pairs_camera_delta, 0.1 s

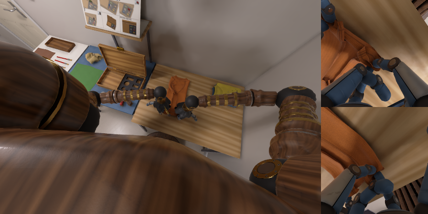R 159 64 899, -10 33 94, -33 88 -34, 1, tips 0 -8 178, 140 0 161, 0 12 179, 26 0 113. L 22 22 916, 9 39 92, -32 88 -34, 0, tips 0 7 177, -26 0 114, 0 -13 180, -141 0 161. Base. Head 18 69. Camera 933, 0 -36 -93

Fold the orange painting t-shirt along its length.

R: position x=+1 y=-5 z=-5 grip=-1 thumb thumb_x=+0 thumb_y=+5 thumb_z=-3 index index_x=+0 index_y=+0 index_z=+0 middle middle_x=+0 middle_y=-7 middle_z=-3 ring ring_x=+0 ring_y=+0 ring_z=+1 | L: position x=+1 y=-5 z=-5 grip=-1 thumb thumb_x=+0 thumb_y=-4 thumb_z=-2 index index_x=+0 index_y=+0 index_z=+0 middle middle_x=-1 middle_y=+7 middle_z=-4 ring ring_x=+0 ring_y=+0 ring_z=+0 | base forward=+0 left=+0 turn_left=+0.0 | head pan=+0.0 tilt=-0.1
